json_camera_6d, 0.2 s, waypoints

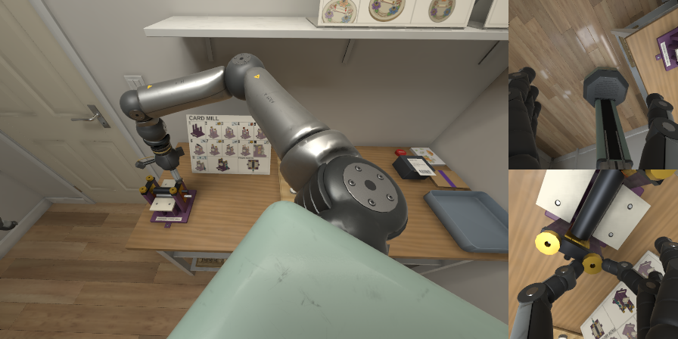R -307 30 676, -3 65 76, -55 -65 53, 19, tips 0 -20 145, 23 77 145, 0 17 146, -23 78 145. L -549 156 301, 0 67 74, 59 -60 54, 126, tips 0 76 145, 23 -74 147, 0 -74 147, -23 -74 147. Base. Head -54 48. Camera 703, 0 -67 -75
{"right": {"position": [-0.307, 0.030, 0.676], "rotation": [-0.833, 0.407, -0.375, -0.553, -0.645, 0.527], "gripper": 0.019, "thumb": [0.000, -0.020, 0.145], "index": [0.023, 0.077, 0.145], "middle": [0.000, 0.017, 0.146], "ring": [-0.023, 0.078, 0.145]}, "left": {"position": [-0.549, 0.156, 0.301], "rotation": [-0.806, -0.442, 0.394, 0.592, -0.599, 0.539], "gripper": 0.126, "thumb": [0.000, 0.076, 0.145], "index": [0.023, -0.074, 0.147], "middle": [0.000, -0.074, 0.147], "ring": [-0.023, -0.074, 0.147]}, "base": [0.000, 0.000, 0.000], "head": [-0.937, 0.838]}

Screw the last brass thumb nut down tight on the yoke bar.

{"right": {"position": [-0.307, 0.029, 0.676], "rotation": [-0.823, 0.418, -0.385, -0.568, -0.638, 0.521], "gripper": 0.020, "thumb": [0.000, -0.021, 0.145], "index": [0.023, 0.077, 0.146], "middle": [0.000, 0.018, 0.145], "ring": [-0.023, 0.078, 0.145]}, "left": {"position": [-0.549, 0.156, 0.301], "rotation": [-0.806, -0.442, 0.394, 0.592, -0.598, 0.540], "gripper": 0.126, "thumb": [0.000, 0.076, 0.145], "index": [0.023, -0.074, 0.147], "middle": [0.000, -0.074, 0.147], "ring": [-0.023, -0.074, 0.147]}, "base": [0.000, 0.000, 0.000], "head": [-0.937, 0.838]}
